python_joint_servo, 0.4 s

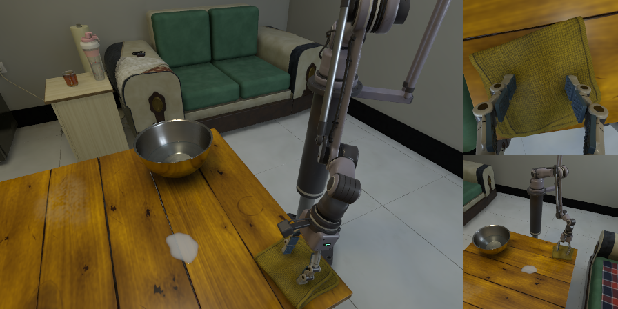R joints -5 70 164 -15 82 -119, 510 -18 642, 16 -24 -96, -83 -56 0, 68. Camera 888 -43 1227, -76 -27 -60, -33 94 -1
arm.servo_j([-0.080, 1.225, 2.862, -0.254, 1.427, -2.070])
arm.gripper.move(0.068)

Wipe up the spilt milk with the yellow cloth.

arm.servo_j([-0.082, 1.219, 2.862, -0.247, 1.430, -2.067])
arm.gripper.move(0.048)
